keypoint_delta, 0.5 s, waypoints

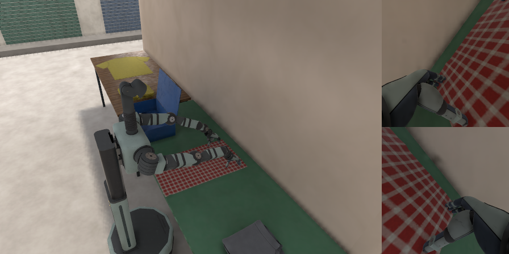R 328 1301 1302, -1 100 -1, 91 1 40, 81, tips 13 -11 103, 17 88 105, 3 89 105, -11 90 102. L 210 1302 1538, -1 100 0, -92 -1 -40, 81, tips 13 11 103, 17 -87 105, 4 -91 106, -11 -90 102. Base. Camera 1330, 1 59 80, 100 -2 0

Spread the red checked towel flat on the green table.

R498450499506500501496500501t500500501i500501500m500501500r500500500 L499450501500499497499500499t500500500i500498499m499500500r500501500 B500500500
